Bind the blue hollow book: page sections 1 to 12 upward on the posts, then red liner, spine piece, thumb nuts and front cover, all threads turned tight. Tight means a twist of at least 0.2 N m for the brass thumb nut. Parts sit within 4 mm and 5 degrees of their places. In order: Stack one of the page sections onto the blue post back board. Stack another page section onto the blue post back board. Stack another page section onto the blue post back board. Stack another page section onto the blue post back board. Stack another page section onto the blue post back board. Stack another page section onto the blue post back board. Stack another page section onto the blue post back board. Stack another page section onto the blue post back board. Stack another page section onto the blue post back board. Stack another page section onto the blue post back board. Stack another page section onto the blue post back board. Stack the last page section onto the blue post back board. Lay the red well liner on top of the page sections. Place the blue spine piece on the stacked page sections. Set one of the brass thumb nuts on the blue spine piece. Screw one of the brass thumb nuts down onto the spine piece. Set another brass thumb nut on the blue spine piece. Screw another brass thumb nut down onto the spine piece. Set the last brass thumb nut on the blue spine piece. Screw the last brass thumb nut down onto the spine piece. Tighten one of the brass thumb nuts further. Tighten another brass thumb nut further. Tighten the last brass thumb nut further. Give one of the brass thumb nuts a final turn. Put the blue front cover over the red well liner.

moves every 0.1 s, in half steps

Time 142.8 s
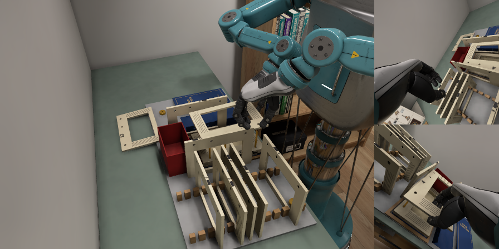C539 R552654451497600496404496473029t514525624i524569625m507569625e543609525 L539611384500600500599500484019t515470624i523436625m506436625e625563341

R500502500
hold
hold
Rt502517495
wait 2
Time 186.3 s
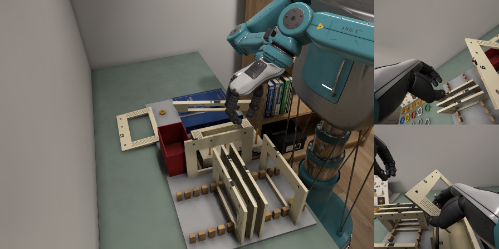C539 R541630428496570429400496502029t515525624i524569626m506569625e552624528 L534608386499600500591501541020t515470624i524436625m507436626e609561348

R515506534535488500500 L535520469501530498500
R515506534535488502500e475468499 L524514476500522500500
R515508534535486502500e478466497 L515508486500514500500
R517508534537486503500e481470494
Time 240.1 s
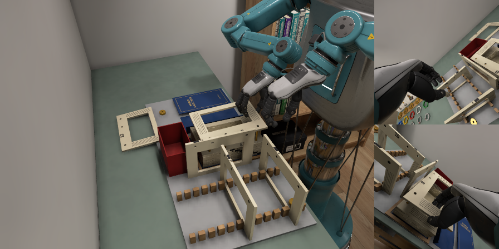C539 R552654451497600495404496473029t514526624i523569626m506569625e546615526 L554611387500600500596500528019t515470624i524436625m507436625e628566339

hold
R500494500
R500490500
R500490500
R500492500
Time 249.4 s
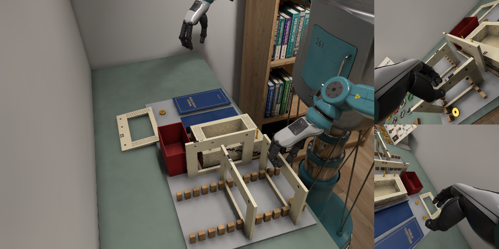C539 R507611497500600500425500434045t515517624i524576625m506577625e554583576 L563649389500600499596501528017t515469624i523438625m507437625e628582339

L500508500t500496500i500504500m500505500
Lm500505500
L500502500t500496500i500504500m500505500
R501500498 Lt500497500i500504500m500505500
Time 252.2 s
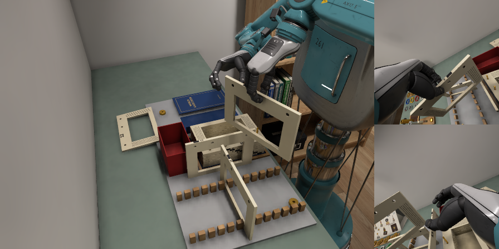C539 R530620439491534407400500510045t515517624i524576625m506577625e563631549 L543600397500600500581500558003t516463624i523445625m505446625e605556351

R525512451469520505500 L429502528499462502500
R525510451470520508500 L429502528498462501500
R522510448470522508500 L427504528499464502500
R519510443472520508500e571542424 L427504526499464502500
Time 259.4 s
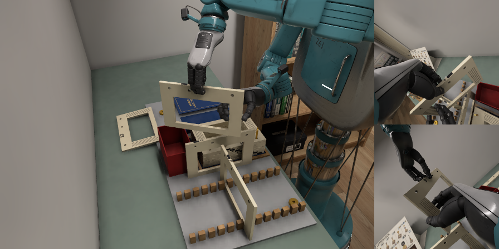C539 R531622406473502404404499527030t515523626i525568627m506568627e580644512 L509602410500600500532500595003t515464624i523445625m506446625e576554391

Rt501514496i498494498m500495497
Rt502519494i498490497m500491496
hold
Rt502519495i499488497m499489496
hold
Rt501519495
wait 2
Lt500491497i499504498m500506497
Lt501500500i500501500m500501500
Lt500501500i500499500m500499500
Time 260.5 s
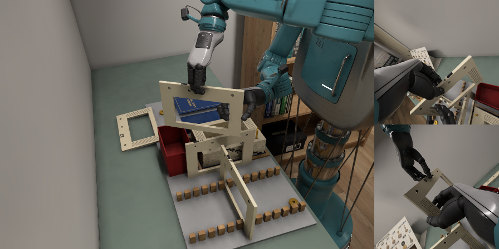C539 R531622406473502404404499527028t515525625i525568626m506568625e580644512 L508602410500600500532500595004t515465625i523445625m507446625e576554391

Lt500501500i500498500m500498500
Lt499501500i500497500m500498500
Lt500502500i500497500m500497500
R500500500499502502500 Lt500506500i500493500m500492500
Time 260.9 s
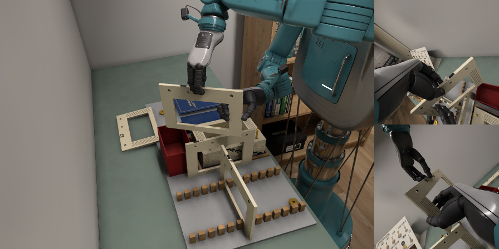C539 R531622406473502404404499527028t516524625i524568626m506568625e580644512 L508602410500600500532500595009t515467625i523442625m507443625e576554391

Lt500505500
Rm500491497 Lt500503500
hold
hold
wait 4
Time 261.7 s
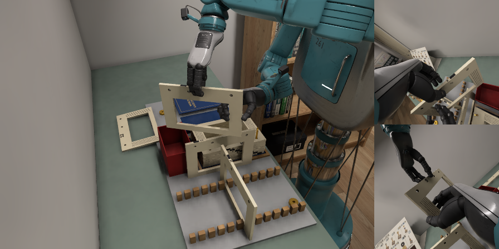C539 R531622406472501404404499528028t516524625i524568626m506567625e581644512 L508602410500600500532500595020t515471625i523436625m507436625e576554391

L500496500
L500484500
R501500502502498501500 L500462500
R503500505504498499500t499520494 L504458495500504500500
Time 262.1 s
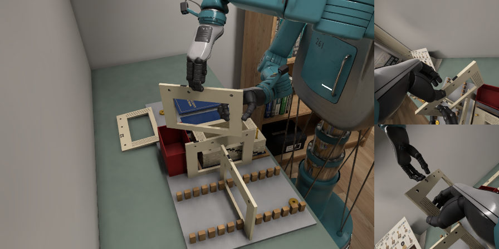C539 R531622406473502404404498527028t516524625i524568626m506568625e581644512 L508597410500600500533500595020t515471625i523436625m507436625e577553392

R505502512511496497500 L510472488500512500500
R508502521520494496500 L518494476500520500500
R510504530528490496500e464488537 L523510465500530500500
R513506533533488495500e457482539 L529520461500536500500
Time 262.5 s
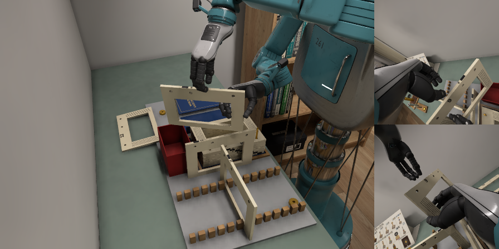C539 R533624411479518404402498521028t515524624i524568626m506568625e576643517 L512596404500600500549500587020t515471625i523436625m507436625e581551382

R514506536535488494500e456480535 L531524459500536500500
R516506536535488496500e459478531 L531524459500536500500
R516506536535488496500 L529524459502538499500
R514506536535488496500 L529524459502538499500
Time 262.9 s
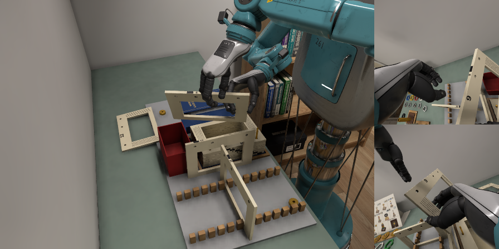C539 R537626419488543410401498512028t515524624i524568626m506568626e568639524 L519602396500600500571500570020t515471625i523436625m507436625e590553366

R515506534536486498500 L532524457500538500500
R515506534535486500500 L532524457500536500500e560514441
R515506534535488500500 L531524459500536500500
R515506534535488500500 L531522461500536500500
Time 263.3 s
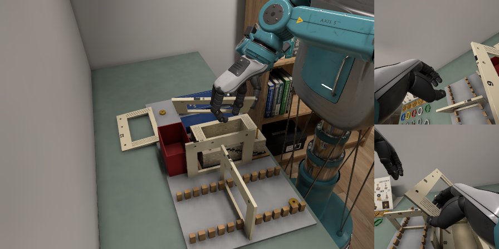C539 R541629427496565424400497502028t515524624i524568626m506568626e561633527 L525607387499600500587501548020t515471625i523436625m507436625e603557353

R515508534537488501500e468470501 L529524459501536498500
R515506534537488503500e469470499 L526520464501532498500
R515506534535488502500e472472496 L518514474500524500500
R515508534535488502500 L511508485500514500500
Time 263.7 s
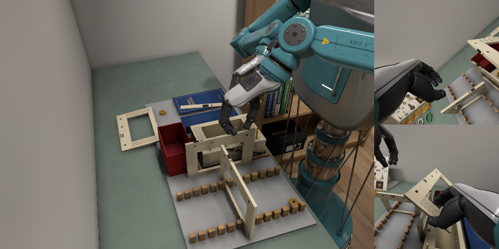C539 R545631435502582443400497492028t515524624i524568626m506568626e555628528 L530610380500600499596500529020t515471625i523436625m507436625e613562345

R515508534536490505500 L506504494
R517508532536490507500 L501502498502502501500
R518508531536488507500
R516508530536488507500
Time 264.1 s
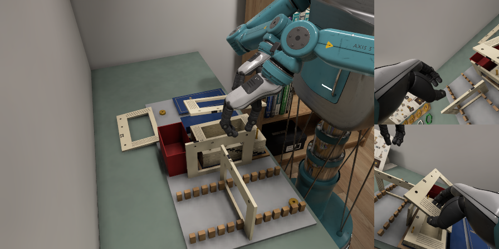C539 R548633443502594467402496483028t514524624i525568626m506568626e551623525 L530611379500600500596500527020t515471625i523436625m507436625e615563344

R517510532533488508500
R518512531531488507500e480470490
R517512526531490507500e467448492
R512520522525494508500e466440496
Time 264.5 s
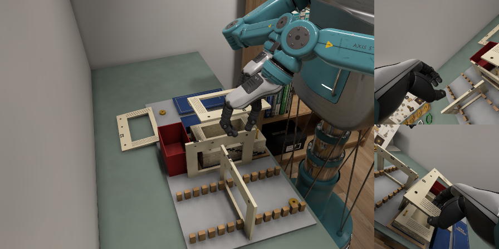C539 R552636449498599489403495474028t514525624i525568626m506568626e547616523 L530611380500600500596500528020t515471625i523436625m507436625e615562344

R506534514515496505500e475456505
R503546509508498502500t503520495e489484509
R501552504
R500554500
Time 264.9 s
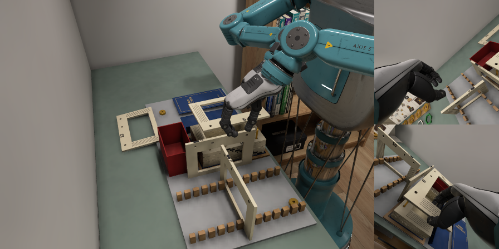C539 R552647452496600495404495473028t514525624i525568626m506568626e544612524 L530611380500600500596500528020t515471625i523436625m507436625e615563344

R501550498
R500536500
R500522500
R500510500
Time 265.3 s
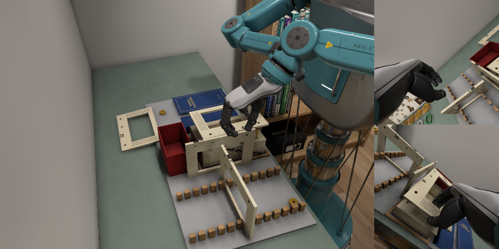C539 R552654451496600495404495473028t514525624i525568626m506568626e546615526 L530611380500600500596500528020t515471625i523436625m507436625e615562344

hold
hold
hold
Rt504520494i498489497
hold
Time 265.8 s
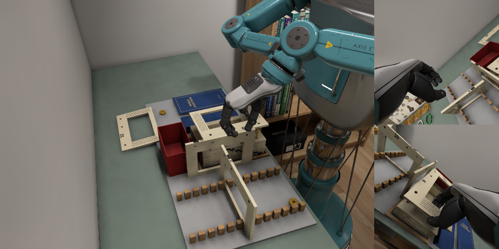C539 R552654451497600494404495473028t514525624i525568626m506568626e546616527 L530611379500600500596500528020t515471625i523436625m507436625e615563344

hold
R500500500500500500500
R501500498502500501500
R501500498502502499500
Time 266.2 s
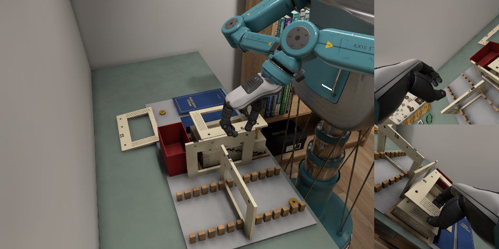C539 R552654451497600495404495473028t516525624i524568626m506568626e546616526 L530611380500600500596500528020t515471625i523436625m507436625e615563344

R501500498502502499500
R501502498
R501500498502500501500
hold
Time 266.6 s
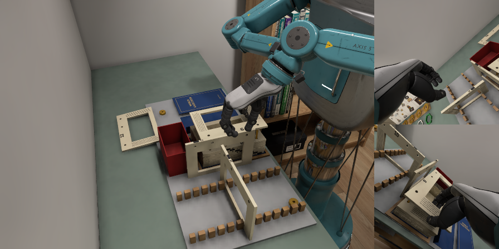C539 R552654451498600497404497474028t516525624i524568626m506568626e546616525 L530611380500600500596500528020t515471625i523436625m507436625e615563344

hold
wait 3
Rt502519495
R499500502499498502500
hold
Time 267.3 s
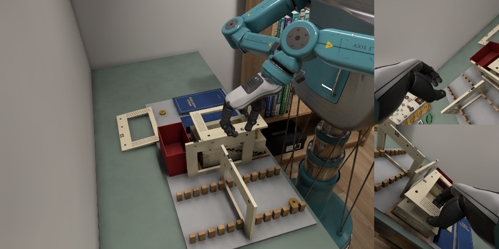C539 R552654451497600497404497473028t516525624i524568626m506568626e546616525 L530611379500600500596500528020t515471625i523436625m507436625e615563344

R499500502499498502500
R500500500499498502500
hold
hold
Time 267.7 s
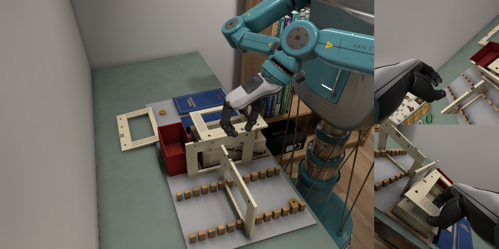C539 R552654451497600497404496472028t516525624i524568626m506568626e546616526 L530611379500600500596500528020t515471625i523436625m507436625e615563344

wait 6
R502500501498498501500
hold
hold
R500504500
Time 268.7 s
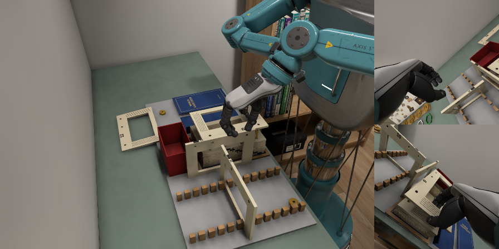C539 R552654451496600496404495471028t516525624i524568626m506568626e546616526 L530611380500600500596500528020t515471625i523436625m507436625e615563344

R500510500
R500514500
R500516500t501519495e500500500
R500514500
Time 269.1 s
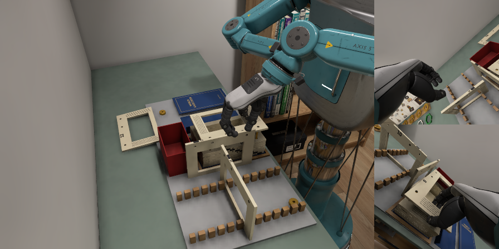C539 R552657451496600496404495471028t516525624i524568626m506568626e547616526 L530611379500600500596500528020t515471625i523436625m507436625e615563344

R500508500
R500504500
hold
hold
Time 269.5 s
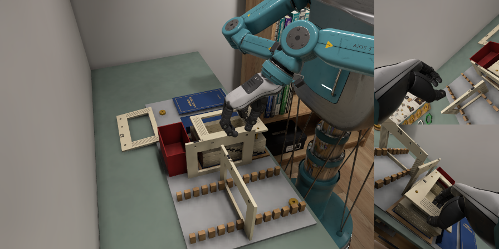C539 R552659451496600496404495471028t515525624i524568626m506568626e547617527 L530611379500600500596500528020t515471625i523436625m507436625e615563344

R500500500
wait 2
R500508500 L502514501t500498500i500501500m500501500
R500520500 L502532501
R500532500 L500560500
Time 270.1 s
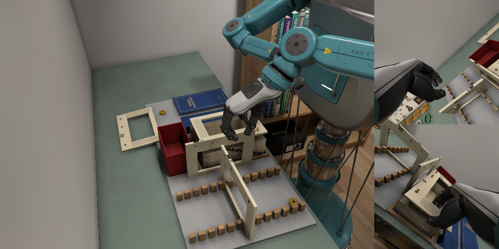C539 R552662451496600496404495471028t515525624i524568626m506568626e547618527 L531615380499600500596501528018t515470625i523437625m507437625e615564344

R500538500t501514497i499491498m500492497 L498580499
R500530500t500505499i500497499m500497499 L501594498e494532498
R500514500t500499500i500501500m500501500 L502594501
R500504500t500499500i500501500m500502500 L502582501
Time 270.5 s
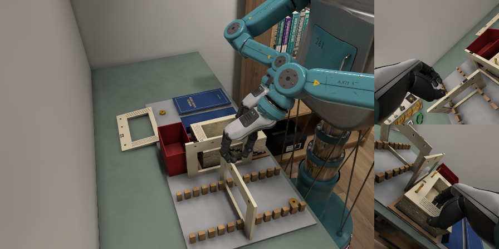C539 R552667451496600496404495471032t515523624i524569626m507569626e549620528 L531635380500600500596500528017t515469625i523437625m507437625e613571344

Rt500499500i500502500m500502500 L500566500
Rt500498500i500502500m500502500 L500546500
Rt500495500i500507500m500506500 L500530500
R500498500t500493500m500507500 L500514500
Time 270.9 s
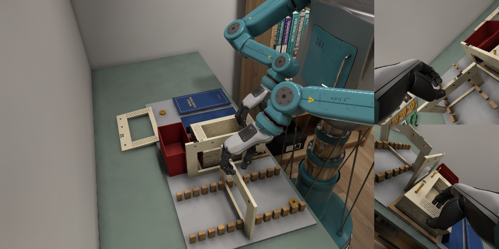C539 R552667451496600496404495471039t515519624i524574626m507574626e549620528 L531644379500600500596500528017t515469625i523437625m507437625e612576344

R500496500t500496500m500505499 L500504500
R500484500i499502499
R500470500i499500499
R500446500e484478491
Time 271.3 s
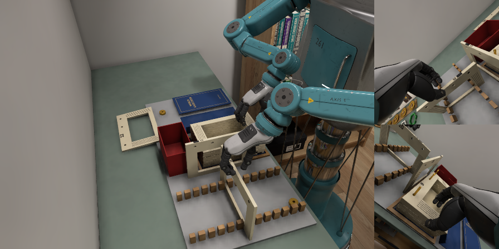C539 R552662451496600496404495471045t515517624i524577625m507577625e548619528 L531644380500600500596500528017t515469625i523437625m507437625e612576344

R500424500e479468485
R500408500e481464482
R500402500e475448478
R496406505e465426483
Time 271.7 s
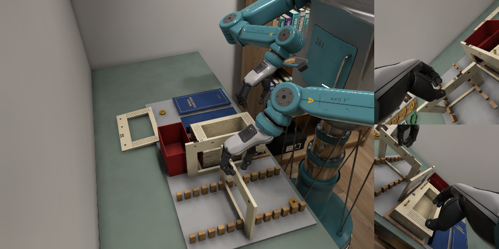C539 R552643451496600495404495471045t515517624i524577625m507577625e544611524 L531644380500600500596500528017t515469625i523437625m507437625e612576344

R488416511500496500500e465412500
R468438528502492499500e469412541
R452456546502488499500e480428578
R440464561502484499500e496448608
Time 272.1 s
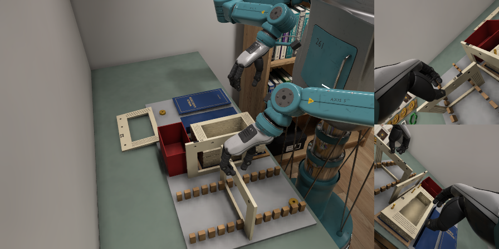C539 R545630459496600496407495465045t515517624i524577625m507577625e537593532 L531644379500600500596500528017t515469625i523437625m507437625e612576344

R434466566503482497500e510462618
R432464567501482498500e523470618
R429466568501482498500e532478606
R429464568502482499500e537480597
